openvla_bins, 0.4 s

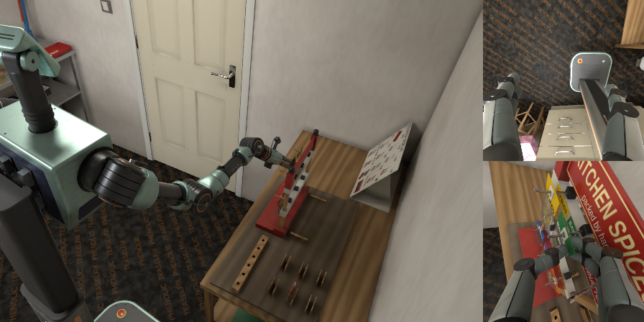R 194 20 1545, 66 32 68, 67 15 -73, 1, tips 0 -1 141, 12 17 146, -12 17 146. L -640 126 1537, -9 73 68, 80 45 -39, 126, tips 0 75 145, 12 -74 147, -12 -74 147. Base. Camera 1329, 5 -75 -66

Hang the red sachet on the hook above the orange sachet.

128 128 128 128 128 128 36 128 127 129 128 131 129 128 132 129 128 128 128 128 128 128 255 128 128 128 128 128 128 128 128 128 128 128 128
